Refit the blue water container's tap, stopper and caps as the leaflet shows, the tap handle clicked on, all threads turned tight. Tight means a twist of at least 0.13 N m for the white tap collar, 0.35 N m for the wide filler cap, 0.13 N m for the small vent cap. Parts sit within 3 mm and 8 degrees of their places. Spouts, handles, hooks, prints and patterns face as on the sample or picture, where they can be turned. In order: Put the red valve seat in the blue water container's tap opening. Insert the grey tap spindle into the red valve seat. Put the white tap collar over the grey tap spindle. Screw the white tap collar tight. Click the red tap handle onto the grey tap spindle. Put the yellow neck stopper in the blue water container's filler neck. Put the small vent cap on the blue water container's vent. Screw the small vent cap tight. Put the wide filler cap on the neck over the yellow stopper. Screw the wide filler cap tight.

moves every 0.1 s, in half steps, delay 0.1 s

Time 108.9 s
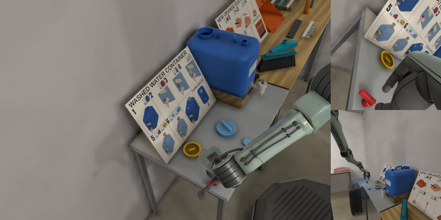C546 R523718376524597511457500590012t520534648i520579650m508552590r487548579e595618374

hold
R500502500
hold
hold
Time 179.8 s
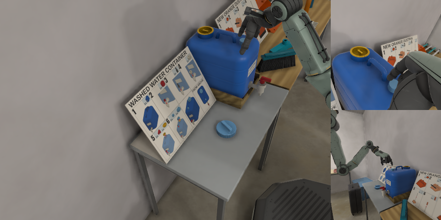C546 R561653482466594505502496600068t519497649i520616650m508552590r487548580e629658403

R485520472502450488500
R486522470503452486500
R484524470505452487500
R486526470506450489500
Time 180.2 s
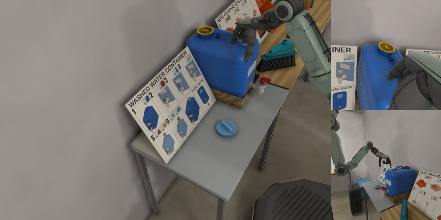C546 R558657476475597496469496595068t519497649i520616650m508552590r487548580e630659402

R486528470506450489500
R488528471508452489500
R488530471508452489500
R488534471508450489500
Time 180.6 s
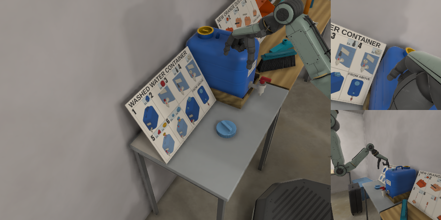C546 R555663470486599495435495576068t519497649i520616650m508552590r487548580e632659400

R488534471510450492500
R488536471511452494500
R490536471511450494500
R490538471513450495500
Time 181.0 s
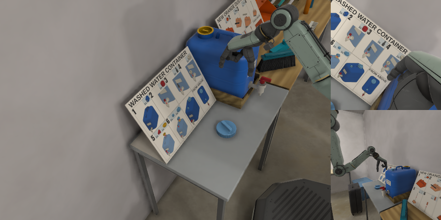C546 R553671463494600499411496546068t519497649i520616650m508552590r487548580e633659399

R490538471513452497500
R492540472513452497500
R494542472513450497500
R494542472515450499500
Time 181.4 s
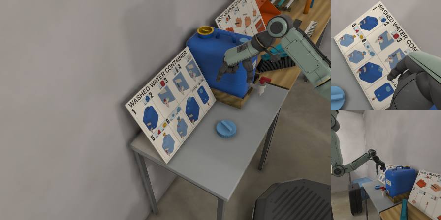C546 R551679457497600508400496509068t519497649i520616650m508552590r487548580e635659397

R492544472514452501500
R493544474514452503500
R494546472513450505500
R496548473513450505500
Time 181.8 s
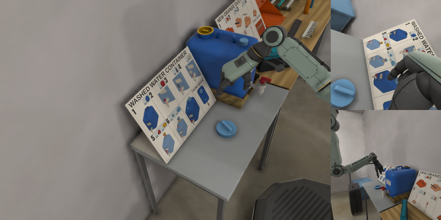C546 R549689452492598517404498471068t519497649i520616650m508552590r487548580e636659395

R495548474513452505500
R495550474511452506500
R495552474511450508500
R495556476510450510500
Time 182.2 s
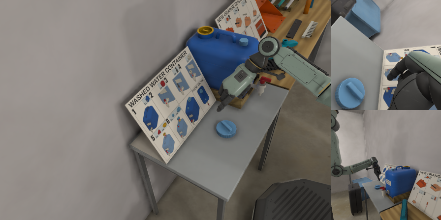C546 R547700446481596522422499438068t519497649i520616650m508552590r487548580e637659395

R497560477510452510500
R498566479508454510500
R497568483506460509500
R498554491503476505500
